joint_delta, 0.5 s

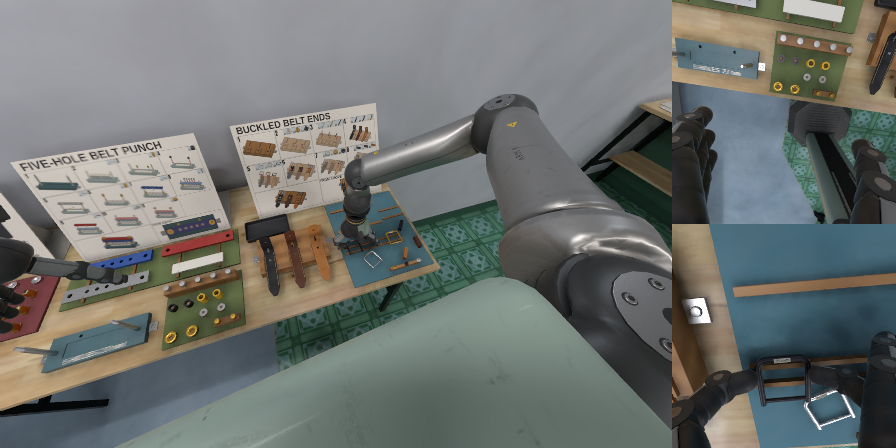R joints 90 40 -122 102 -59 -6 -115, 474 -235 26, -2 -1 -100, -8 -100 1, 42, tips 0 -32 129, 23 87 141, 0 28 131, -23 82 143. L joints 153 61 -136 128 -83 28 -123, 399 339 347, 0 0 -100, 0 -100 0, 126, tips 0 76 145, 23 -74 147, 0 -74 147, -23 -74 147. Torso joints 791. Base. Head -22 54. Camera 122 -27 708, 54 -22 -81, -37 -93 0

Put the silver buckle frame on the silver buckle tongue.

R492502498497511491494485t500504499i500505497m500494498r500500500 L499498500499501500500500 B500500500 E501500
